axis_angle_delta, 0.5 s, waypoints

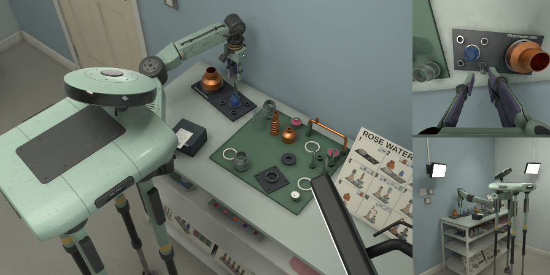R 783 183 144, 0 0 -100, 0 100 0, 28. Base. Camera -257 -909 1442, 41 53 -75, 74 -67 -7

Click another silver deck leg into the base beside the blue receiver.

position: -1.5 -10.3 3.1; rotation: -0.02 0.91 -0.42 0.1
base: 0.0 0.0 0.0
